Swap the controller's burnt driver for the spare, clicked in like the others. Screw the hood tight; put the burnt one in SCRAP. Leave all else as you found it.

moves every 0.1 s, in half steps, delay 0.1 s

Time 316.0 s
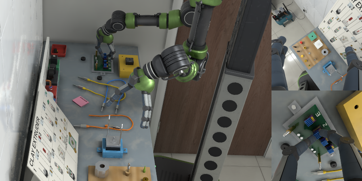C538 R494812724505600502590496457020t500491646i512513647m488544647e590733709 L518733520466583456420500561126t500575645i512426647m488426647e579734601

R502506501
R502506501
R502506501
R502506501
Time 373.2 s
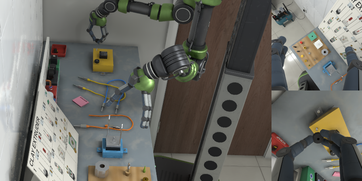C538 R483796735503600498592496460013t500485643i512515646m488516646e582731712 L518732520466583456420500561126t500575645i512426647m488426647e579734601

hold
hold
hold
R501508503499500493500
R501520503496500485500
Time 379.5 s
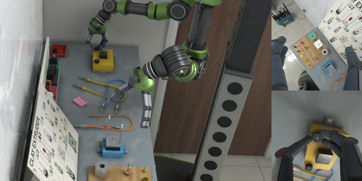C538 R483806735504600503585496553020t500480644i512518646m488518646e575729717 L518732520466583456420500561126t500575645i512426647m488426647e579734601

R504494497497344501500i500503500m500503500
R504496500497340501500t500498500i500503500m500503500
R504496500498338499500t500498501i500503501m500503501
R504496500498338499500t500498501
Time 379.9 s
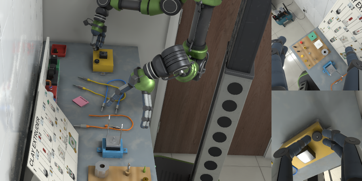C538 R484806735500600505520495598025t500478645i512521646m488521646e564724722 L518732520466583456420500561126t500575645i512426647m488426647e579734601

R505496498496338498500t500498501i500502501
R507496499497340496500m500501500
R506496501499340497500
R506496501499340497500m500501500
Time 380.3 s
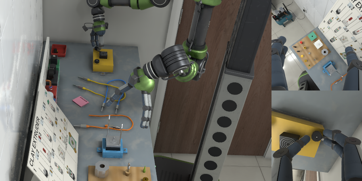C538 R484806735497600503438495579029t500476646i512523647m488522646e551716723 L518733520466583456420500561126t500575645i512426647m488426647e579734601

R505496503499338497500
R505496503499338497500
R504498502501338498500
R503498504501340498500
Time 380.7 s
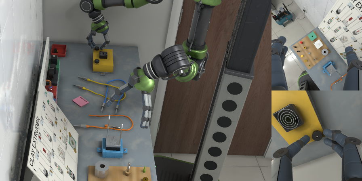C538 R484805735495600500400495505030t500476646i512523647m488523646e547715719 L518733520466583456420500561126t500575645i512426647m488426647e579734601

R503498504501340498500
R503498504503338499500
R503496504503338499500
R503496504503338499500
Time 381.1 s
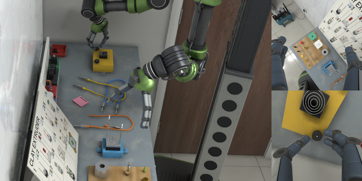C538 R484805735497600496431495428030t500476646i512523647m488523646e556721714 L518733520466583456420500561126t500575645i512426647m488426647e579734601

R501496503503338499500
R501498503503338499500
R501498503502340501500
R502500501502342501500
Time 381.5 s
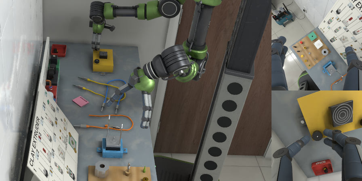C538 R484805735502600495521495402030t500476646i512523647m488523646e570727711 L518733520466583456420500561126t500575645i512426647m488426647e579734601

R500504500501346503500
R500508500503364504500
R500512500502386505500
R501510503502424505500
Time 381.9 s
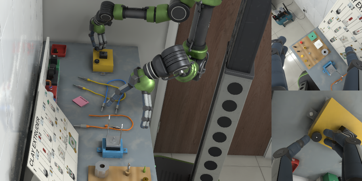C538 R484806735505600497578495437030t500476646i512523647m488523646e579730712 L518732520466583456420500561126t500575645i512426647m488426647e579734601

hold
R501502503501482503500
hold
hold
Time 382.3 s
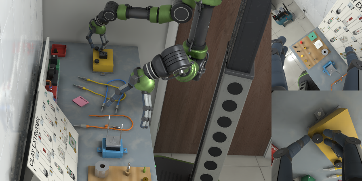C538 R483807735503600499591497459030t500476646i512523647m488523646e580731712 L518733520466583456420500561126t500575645i512426647m488426647e579734601

R503498499
Rt500504500i500496500m500497500
Rt500505500i500495500m500495500
R503496499498502499500t500505500i500495500
R503496499498506499500t500505500i500495500m500495500
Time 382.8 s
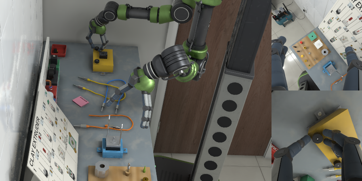C538 R483807735503600499591497459022t500480646i512519647m488519646e580731712 L518733520466583456420500561126t500575645i512426647m488426647e579734601

R501496498498512499500t500503499i500497499m500498499
R502498501500532500500t500517493i500487495m500488496
R502498501500556500500t500528485i500479490m500479491
R504498502500590500500t500531482i500476489m500477490
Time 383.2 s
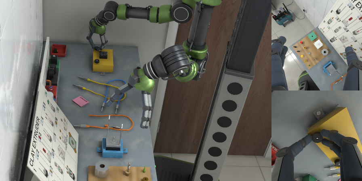C538 R483807735503600498585496448014t500484645i512515646m488516646e579731712 L518733521466583456420500561126t500575645i512426647m488426647e579734601

R504496502500620500500t500531482i500477489m500477489
R504496502500640500500t500532481i500476488m500475488
R504496500502650501500
R504496500503654499500
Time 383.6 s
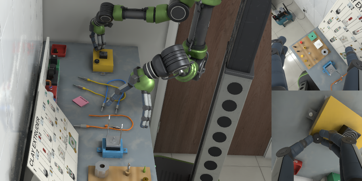C538 R484807736502600495535494406013t500485644i512514645m488515645e572728711 L518732521466583456420500561126t500575645i512426647m488426647e579734601

R504496500504656500500i500476488
R504496500503656499500
R505494498503656499500
R505494498501656498500
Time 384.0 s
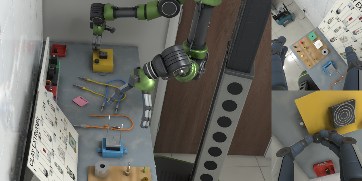C538 R484807735498600495465495407013t500485644i512514645m488515645e559723713 L518732520466583456420500561126t500575645i512426647m488426647e579734601

R504494497501656498500
R504494497499656497500
R504494497499656497500m500474487
R504494497499656497500
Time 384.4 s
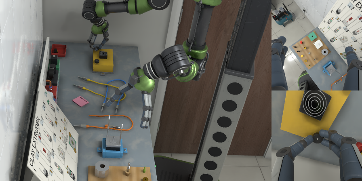C538 R484807735495600499404495472013t500485644i512514645m488515645e549716717 L518733520466583456420500561126t500575645i512426647m488426647e579734601

R502494496499656497500
R502494496499658497500
R501494498496658498500
R501494498496656498500
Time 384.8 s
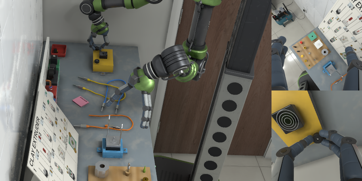C538 R484807734496600503410495543013t500485644i512514645m488515645e548714722 L518733520466583456420500561126t500575645i512426647m488426647e579734601

R501494498497656501500
R501494498497656501500
R500494500497656501500
R500494500497656501500
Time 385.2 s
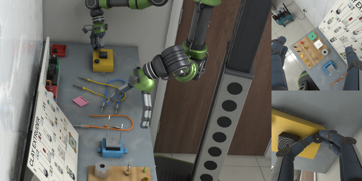C538 R484807734500600505480495598013t500485644i512514645m488515645e558721723 L518733520466583456420500561126t500575645i512426647m488426647e579734601

R500496500497656501500
R502496501498656504500
R502496501498654504500
R504496502498638504500
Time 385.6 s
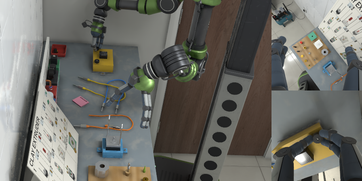C538 R483807734503600504550495587013t500485644i512514645m488515645e570727719 L518733520466583456420500561126t500575645i512426647m488426647e579734601

R504496502498614504500
R504496500498578504500
R504496500
hold
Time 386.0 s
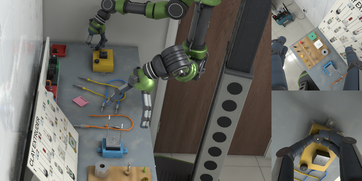C538 R483807735504600501589496545013t500485644i512514645m488515645e577730716 L518733521466583456420500561126t500575645i512426647m488426647e579734601

hold
R505496498502502501500
hold
hold
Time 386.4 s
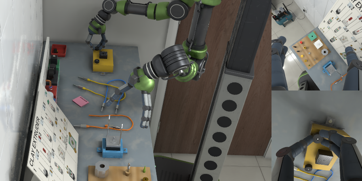C538 R483807735504600501591496540013t500485644i512514645m488515645e577730716 L518732521466583456420500561126t500575645i512426647m488426647e579734601

R505494498500496500500t500526486i500480491m500478490
R505492498500488500500t500511496i500492497m500491497
R505488498500466500500t500499500i500501500m500501500
R504484497502440501500t500498500i500502500m500502500
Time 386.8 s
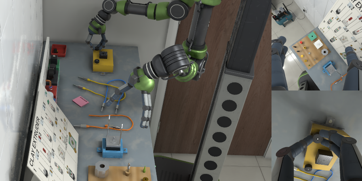C538 R483807735504600501589496545015t500483645i512515646m488516646e577730716 L518732521466583456420500561126t500575645i512426647m488426647e579734601

R504484497502406501500t500498500i500503500m500503500
R504486497500378500500t500498499i500503499m500504500
R504492497500358500500
R503496499498350499500t500497500i500504500m500503500
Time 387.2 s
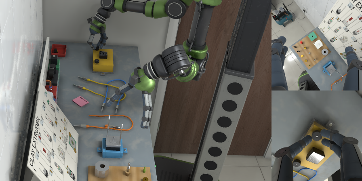C538 R484805734503600504560495580021t500480644i512518645m488519646e570727719 L518732520466583456420500561126t500575645i512426647m488426647e579734601

R503498499498346499500t500497501i500504501m500503501
R503496499496344498500t500497501
R505496498496344498500i500503501m500502501
R505496498496344498500
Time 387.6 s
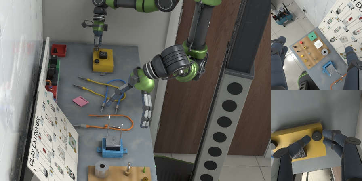C538 R484805735499600505472495596028t500477645i512522646m488522647e558721723 L518733521466583456420500561126t500575645i512426647m488426647e579734601

R507496499498346499500t500499501m500501500
R506496501499346497500
R506496501499346497500
R504496502499344497500
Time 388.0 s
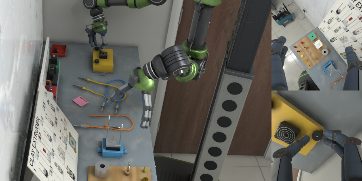C538 R484805735496600503416495554030t500476646i512523646m488523647e548715722 L518733520466583456420500561126t500575645i512426647m488426647e579734601

R504496502499344497500
R504498502501344498500
R504498502501344498500
R504498502503344499500
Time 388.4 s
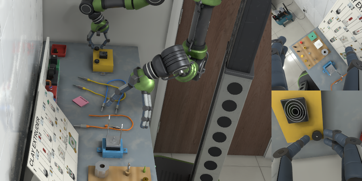C538 R484805735495600498403495474030t500476646i512523646m488523647e550717717 L518733520466583456420500561126t500575645i512426647m488426647e579734601

R503496504503344499500
R503498504503344499500
R502498505503346499500
R501498503503346499500
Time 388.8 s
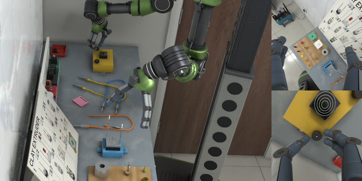C538 R484805735498600496454495411030t500476646i512523646m488523647e561724712 L518733520466583456420500561126t500575645i512426647m488426647e579734601

R501498503502346501500
R499498502502344501500
R500500500502346501500
R500502500501352503500
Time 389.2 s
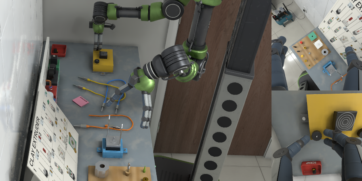C538 R484805735502600495534495406030t500476646i512523646m488523647e573729711 L518733520466583456420500561126t500575645i512426647m488426647e579734601

R500508500503368504500
R501510503502390505500
R501510503503426504500
R501506503501458503500
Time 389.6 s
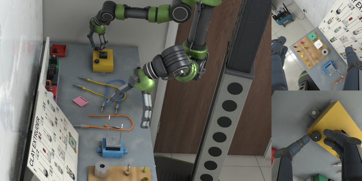C538 R483807735504600498588496453030t500476646i512523646m488523647e580731712 L518733520466583456420500561126t500575645i512426647m488426647e579734601

hold
hold
hold
hold
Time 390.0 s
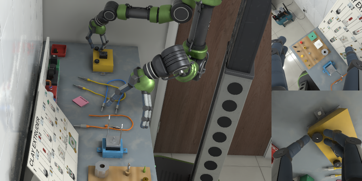C538 R483807735504600498592496460030t500476646i512523646m488523647e580731712 L518733520466583456420500561126t500575645i512426647m488426647e579734601

R502498501500502500500t500504500i500497500m500497500
Rt500506500i500496500m500495500
R501498503500508500500i500496500m500495500
R501498503500514500500t500505500i500496500m500495500
R501498503500534500500i500496500m500496500
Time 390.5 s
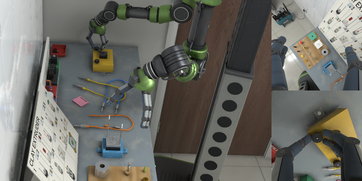C538 R483807735504600498591496458021t500481646i512519646m488519647e580731712 L518733520466583456420500561126t500575645i512426647m488426647e579734601

R504498502500558500500t500509497i500495499m500494498
R504498502500592500500t500521489i500486494m500484493
R504498502500620500500t500525487i500483493m500481492
R505498503502638501500t500523488i500486494m500484493
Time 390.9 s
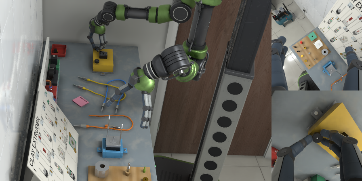C538 R483807735503600497573495432015t500484645i512515645m488516646e577730712 L518733520466583456420500561126t500575645i512426647m488426647e579734601

R505496503502648501500t500525487i500484493m500481492
R506496501504652500500t500529483i500480491m500477489
R504496500503652499500t500530482i500479490m500475488
R504496500503652499500t500531482i500477490m500474488
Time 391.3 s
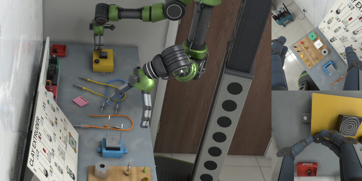C538 R484807736500600495505495400013t500485644i512515645m488516646e566726712 L518732521466583456420500561126t500575645i512426647m488426647e579734601

R504496500501652498500t500532481i500476489m500473487
R504494497501652498500t500532480i500476488m500472486
R504494497501654498500
R504494497499654497500t500532481i500476489
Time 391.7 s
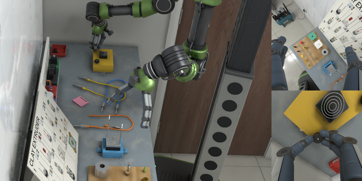C538 R484807735496600497424495435013t500485644i512515645m488516646e553719714 L518733520466583456420500561126t500575645i512426647m488426647e579734601

R501494498499652497500
R501494498499652497500
R501494498499652497500
R501494498498654499500
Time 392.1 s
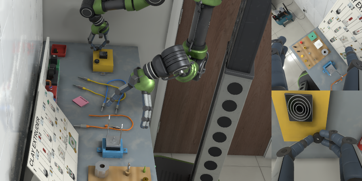C538 R484807735495600501400495499013t500485644i512515645m488516646e546713720 L518733520466583456420500561126t500575645i512426647m488426647e579734601

R501494498497654501500
R500496500497654501500
R498494499497654501500
R498496499496654500500t500531482i500477489m500473487
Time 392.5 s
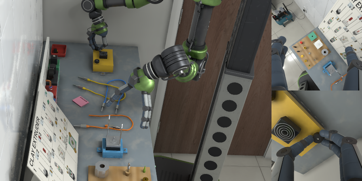C538 R484807734497600504431495572013t500485644i512515645m488516646e551717723 L518733520466583456420500561126t500575645i512426647m488426647e579734601

R497494501497654501500
R499494502496654503500
R499494502496654503500
R501496503498654504500
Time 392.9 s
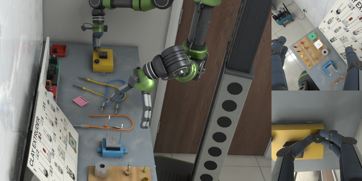C538 R483807734501600505504495600013t500485644i512514645m488516646e563724722 L518733520466583456420500561126t500575645i512426647m488426647e579734601

R501496503498650504500
R503496504498632504500
R503496504497610505500
R504496502498572504500
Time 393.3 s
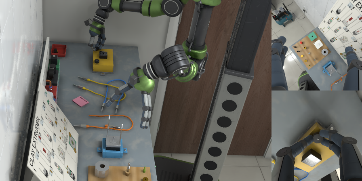C538 R483807735504600503572495569013t500485644i512514645m488516646e574728718 L518733520466583456420500561126t500575645i512426647m488426647e579734601

R504496502498540504500
hold
Rt500530483i500478489m500474487
hold
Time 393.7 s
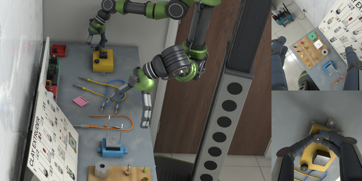C538 R483807735504600501586496550013t500485644i512514645m488516646e576729717 L518733520466583456420500561126t500575645i512426647m488426647e579734601

hold
R504494500502496501500t500523488i500483493m500480491
R504492500502488501500t500508497i500494498m500493498
R504488500502466501500t500499500i500501500m500501500
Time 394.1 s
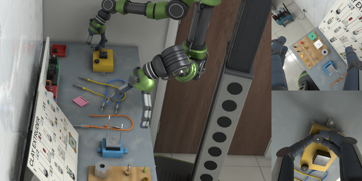C538 R483807735504600502586496551014t500484644i512514645m488515646e576729716 L518733520466583456420500561126t500575645i512426647m488426647e579734601

R503484499499440502500t500499500i500502500m500502500
R504484497499404502500t500498500i500503500m500504500
R504486497499374502500t500498499i500503500m500504500
R504492497498354499500i500503500
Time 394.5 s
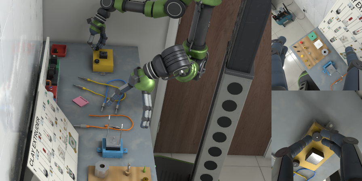C538 R484806735502600504558495582020t500481645i512517645m488519646e572728719 L518732520466583456420500561126t500575645i512426647m488426647e579734601

R503494499498344499500i500503500m500503500
R503496499498342499500t500498500i500503500m500503500
R504496500498340499500t500497501i500503501
R505496498496340498500i500503501
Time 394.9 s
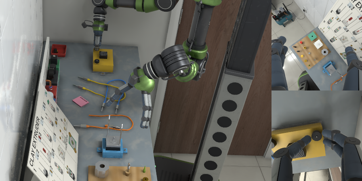C538 R484805735498600505468495595027t500478644i512521646m488522646e559721723 L518733521466583456420500561126t500575645i512426647m488426647e579734601

R507496499497340496500
R507496499499340497500t500499501
R506496501499340497500
R504496502499340497500
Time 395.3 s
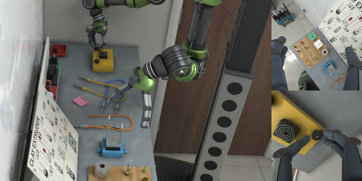C538 R484805735496600502412495548029t500476645i512523646m488523646e549715722 L518733520466583456420500561126t500575645i512426647m488426647e579734601

R504496502499340497500t500499500
R503498504501340498500
R503498504501340498500m500501501
R503498504503340499500
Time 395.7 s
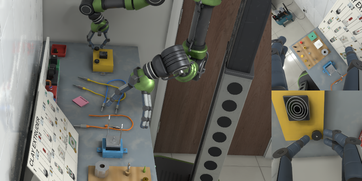C538 R484805735495600498406495466030t500475645i512523646m488523646e549716717 L518733520466583456420500561126t500575645i512426647m488426647e579734601

R503496504503340499500
R503498504503338499500
R503498504503338499500
R501498503503340499500
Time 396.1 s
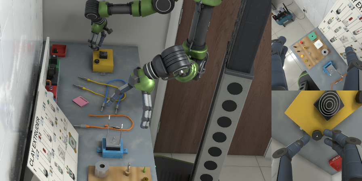C538 R484805735499600495475495403031t500475645i512523646m488524647e561724712 L518733520466583456420500561126t500575645i512426647m488426647e579734601

R501498503503340499500
R500500500502340501500
R500504500502344501500
R500508500503362504500
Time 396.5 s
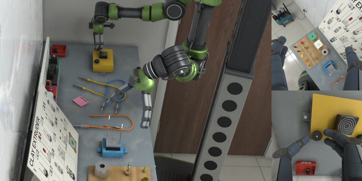C538 R484806735503600496547494412031t500475645i512523646m488524647e573729711 L518733520466583456420500561126t500575645i512426647m488426647e579734601

R500512500502386505500
R501508503502426505500
R501506503501460503500
hold
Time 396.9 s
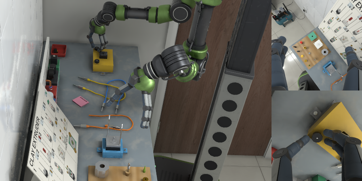C538 R483807735503600498583496445031t500475645i512523646m488524647e579730712 L518732520466583456420500561126t500575645i512426647m488426647e579734601

hold
hold
hold
R504498500t500504500i500496500m500495500
R505498498499502502500t500505500m500494500
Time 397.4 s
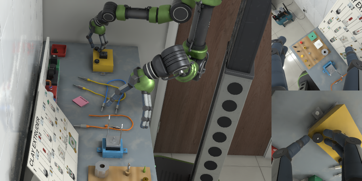C538 R483807735503600498585496447030t500476645i512522646m488523647e579730712 L518733520466583456420500561126t500575645i512426647m488426647e579734601

R503498499499506502500i500495500
R503498499499514502500t500505500i500495500m500494499
R502498501500534500500t500505500i500495500
R502498501500560500500t500505498i500497499m500496498
